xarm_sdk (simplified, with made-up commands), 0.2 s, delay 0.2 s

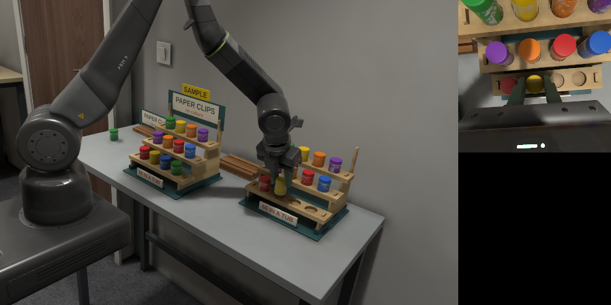R 535 -305 925, 42 0 -91, 1 -100 0, 32. Base. Camera -256 -732 1358, 73 57 -38, 64 -76 9
arm.set_servo_cartesian([534.9, -305.4, 925.3, -180.0, -24.8, 0.6])
arm.set_gripper_position(246)
base.move(0.0, 0.0, 0.0)

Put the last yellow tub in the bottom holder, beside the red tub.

arm.set_servo_cartesian([534.6, -305.5, 916.7, -180.0, -25.2, 0.9])
arm.set_gripper_position(222)
